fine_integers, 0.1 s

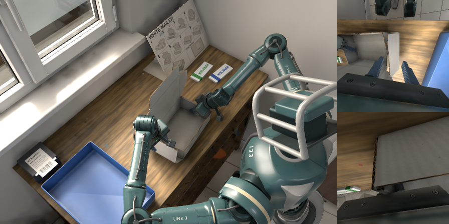R 481 -130 28, 57 6 -82, -12 99 -1, 10. L 429 167 159, 1 -29 -96, 14 95 -29, 51. Base. Camera 16 599 1185, 38 -45 -81, -76 -65 0
48088,-12966,2768,-1545,25327,388,982,42916,16664,15851,2092,30751,-4528,5054,0,0,0

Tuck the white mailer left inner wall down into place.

48184,-13113,2298,-1504,25120,266,906,42877,17834,15539,-391,30722,-5076,5054,-13,5,1
